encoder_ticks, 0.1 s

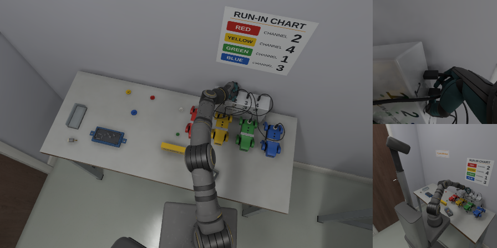R joints -19 59 -24 66 122 -36 -120, 682 -84 158, 2 -65 -76, 95 -22 21, 12, tips 11 22 90, 14 54 93, 6 38 53. Torso joints 591. Base. Camera 61 87 1245, 38 4 -92, 10 -100 0
1826,2724,1775,2800,3432,1639,677,12,11,22,90,14,54,93,6,38,53,591,0,0,2048

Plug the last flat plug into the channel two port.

1809,2696,1776,2816,3427,1617,669,18,13,16,91,13,62,92,6,36,59,591,0,0,2048
